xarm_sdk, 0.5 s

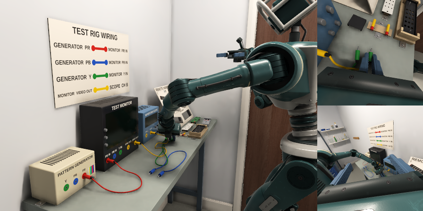R 380 -169 466, 28 96 -7, 96 -28 0, 110. L 538 116 16, 25 -60 -76, -92 -38 0, 11. Base. Camera -155 1065 427, 63 -75 -19, -77 -64 1
right.set_servo_cartesian([380.1, -169.1, 466.0, 178.0, -86.0, 75.9])
right.set_gripper_position(850)
left.set_servo_cartesian([538.3, 115.7, 16.5, 179.9, -40.5, -67.4])
left.set_gripper_position(83)
base.move(0.0, 0.0, 0.0)

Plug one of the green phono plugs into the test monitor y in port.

right.set_servo_cartesian([380.2, -169.1, 465.8, 178.0, -86.0, 76.0])
left.set_servo_cartesian([512.8, 105.3, 21.1, 180.0, -40.5, -67.4])
left.set_gripper_position(0)
base.move(0.1, 0.0, 0.0)
